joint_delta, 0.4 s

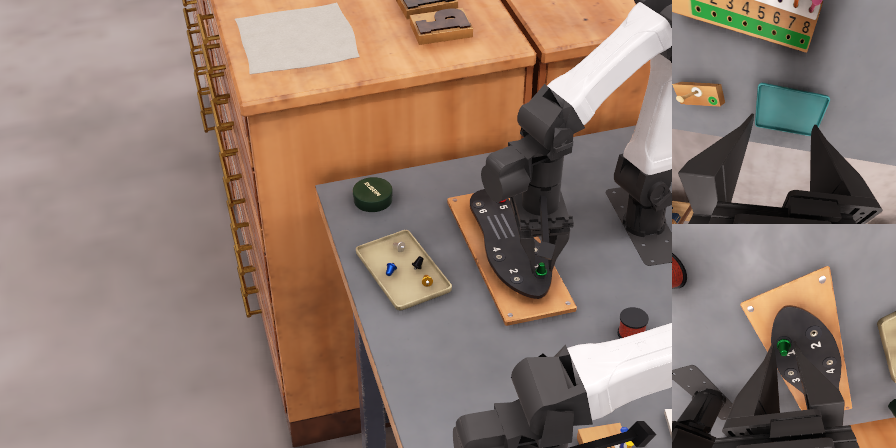R joints 19 -9 128 61 91 115, 275 -188 833, 0 -2 -100, 99 -11 0, 25. L joints -1 24 78 77 88 2, 396 295 889, 1 -4 -100, -4 100 -4, 75. Camera 725 1032 2048, -8 -75 -66, -99 16 -6

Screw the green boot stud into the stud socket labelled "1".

R498504497499500440500
